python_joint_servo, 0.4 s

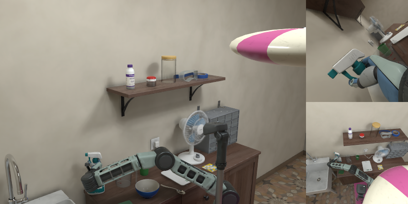R joints -57 50 9 58 86 -103 18, 824 517 1009, 100 -2 0, -2 -100 1, 33, tips 15 27 106, 19 82 106, 2 64 108, -11 90 102, -24 88 86. Camera -621 1254 1799, 74 -62 -25, -65 -76 0
arm.servo_j([-0.999, 0.881, 0.158, 1.011, 1.510, -1.795, 0.314])
arm.gripper.move(0.033)
arm.move_thumb(0.015, 0.027, 0.106)
arm.move_index(0.019, 0.082, 0.106)
arm.move_middle(0.002, 0.064, 0.108)
arm.move_ring(-0.011, 0.090, 0.102)
arm.move_little(-0.024, 0.088, 0.086)

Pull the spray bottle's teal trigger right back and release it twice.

arm.gripper.move(0.015)
arm.move_thumb(0.019, 0.063, 0.091)
arm.move_index(0.018, 0.064, 0.108)
arm.move_middle(0.003, 0.048, 0.106)
